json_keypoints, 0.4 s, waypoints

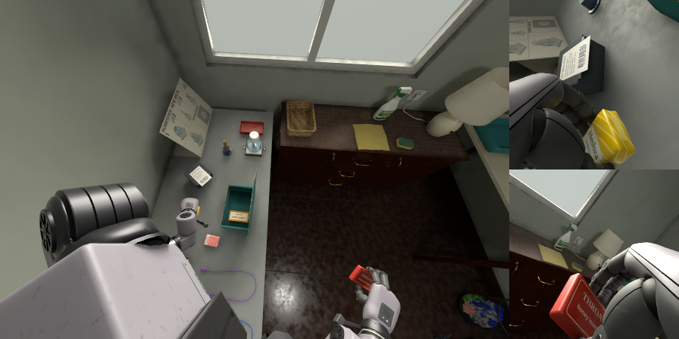R 410 -266 358, 43 9 -90, 88 19 44, 50, tips 15 14 124, 23 78 126, 5 79 125, -12 43 56, -28 40 51. L 49 381 110, -35 17 -92, -65 -75 10, 37, tips 15 -19 124, 23 -72 125, 5 -71 125, -11 -40 65, -27 -38 59. Base. Camera 198 46 1011, 26 31 -91, 77 -64 0
{"right": {"points": [358.6, -276.6, 466.5, 379.1, -272.2, 343.3, 440.4, -259.3, 373.6], "thumb": [14.8, 13.9, 124.2], "index": [23.3, 78.4, 125.6], "middle": [5.0, 78.6, 125.4], "ring": [-11.8, 42.7, 55.9], "little": [-27.8, 40.3, 50.8]}, "left": {"points": [90.3, 360.5, 220.6, 30.1, 359.7, 112.9, 67.2, 402.7, 107.0], "thumb": [14.9, -19.4, 124.5], "index": [22.7, -71.7, 125.1], "middle": [5.0, -71.2, 125.1], "ring": [-11.4, -40.4, 64.5], "little": [-27.0, -37.6, 58.7]}, "base": [0.0, 0.0, 0.000]}

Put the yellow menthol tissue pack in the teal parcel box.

{"right": {"points": [358.3, -276.3, 466.5, 385.4, -270.5, 346.6, 433.5, -260.4, 370.3], "thumb": [16.7, 36.9, 120.1], "index": [22.8, 67.5, 123.9], "middle": [4.5, 66.8, 122.6], "ring": [-11.6, 42.8, 55.8], "little": [-27.4, 39.5, 51.3]}, "left": {"points": [135.9, 336.0, 238.3, 79.6, 350.5, 129.9, 125.0, 379.0, 123.5], "thumb": [15.2, -21.9, 124.1], "index": [23.1, -70.3, 124.7], "middle": [5.0, -70.0, 124.9], "ring": [-11.4, -40.4, 63.9], "little": [-27.2, -37.5, 58.3]}}
